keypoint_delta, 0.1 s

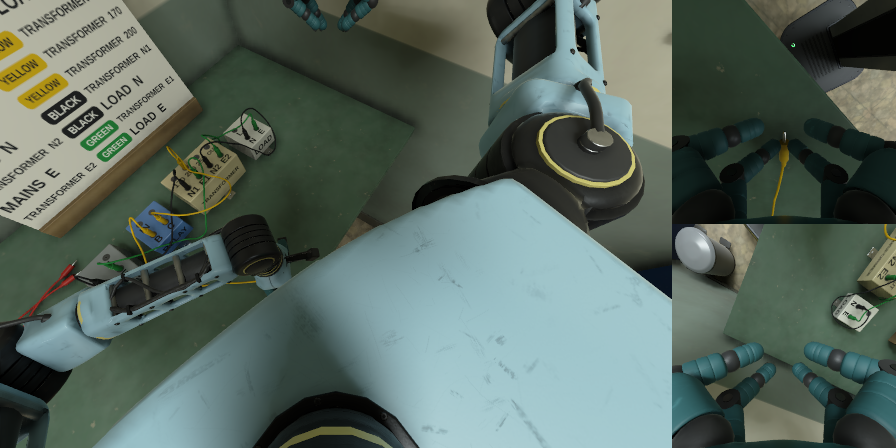R -7 270 467, 0 100 0, -100 0 5, 33, tips 19 -24 109, 19 24 109, -19 17 131, -19 -17 131. L -120 564 106, 0 100 -1, 21 -1 -98, 32, tips 19 24 109, 19 -24 109, -19 -11 130, -19 12 131. Base. Head -40 68. Camera 593, 0 93 38, 100 0 0

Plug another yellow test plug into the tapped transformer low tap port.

R499500499500500501500500501i500500500m500500500r500500500 L496513500500501507501500498t500500500i500500500m500509496r500492497 B500500500
